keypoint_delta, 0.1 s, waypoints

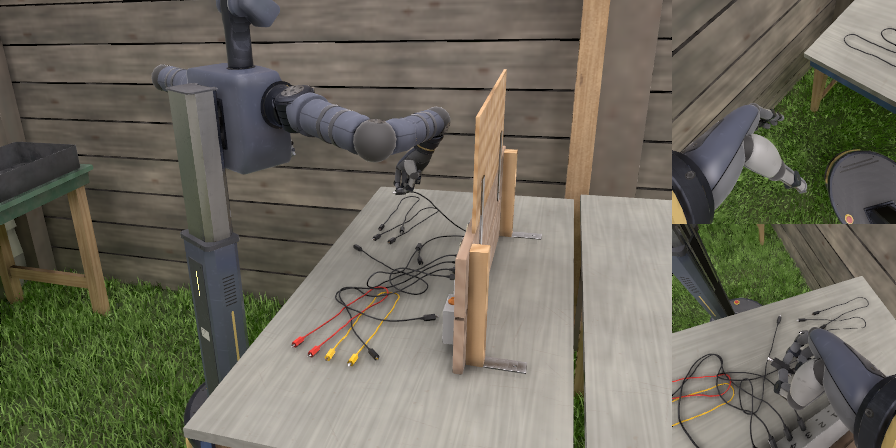R 155 596 1630, -17 90 -40, -37 31 88, 2, tips 18 35 106, 18 59 107, 6 45 62, -10 43 55, -22 42 50. L -235 636 2267, 2 90 -43, -66 -31 -68, 96, tips 15 12 123, 21 -106 124, 4 -106 125, -13 -107 122, -28 -104 102. Base. Camera 828, -2 38 92, 100 5 0

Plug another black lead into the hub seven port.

R499501501501500502504497493t502510495i501492495m500499500r500500500l500500500 L500500500 B500500465
